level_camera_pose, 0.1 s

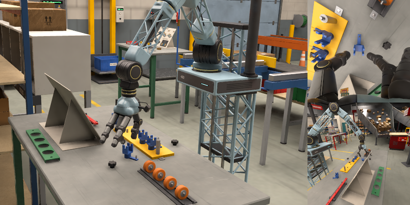R -89 552 1496, 0 100 0, -57 0 -82, 48, tips 0 -37 176, 30 124 157, 0 35 178, -30 124 157. Base. Camera 645, 1 26 97, 100 -3 0
R478638624500600500443500418048t500500500i500500500m500500500r500500500 B500500500

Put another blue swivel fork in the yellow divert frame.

R478639624500600500443500418048
